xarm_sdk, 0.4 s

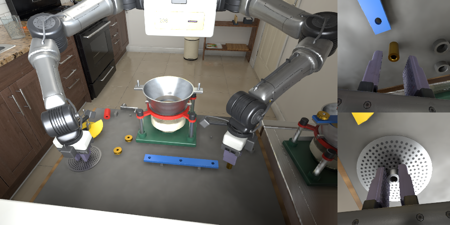R 589 -273 30, -17 1 -99, 0 100 0, 17. L 568 210 71, 0 0 -100, -86 50 0, 34. Base. Camera 1001 64 549, -79 -9 -61, -12 99 0
right.set_servo_cartesian([588.8, -272.7, 30.3, 179.7, -9.9, 179.8])
right.set_gripper_position(156)
left.set_servo_cartesian([568.1, 209.7, 70.8, -179.9, 0.1, -120.2])
left.set_gripper_position(311)
base.move(0.0, 0.0, 0.0)

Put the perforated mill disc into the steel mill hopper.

right.set_servo_cartesian([588.8, -272.7, 47.3, 179.8, -9.9, 179.8])
right.set_gripper_position(0)
left.set_servo_cartesian([568.0, 209.7, 70.8, -179.9, 0.1, -120.3])
base.move(-0.1, 0.0, 0.0)
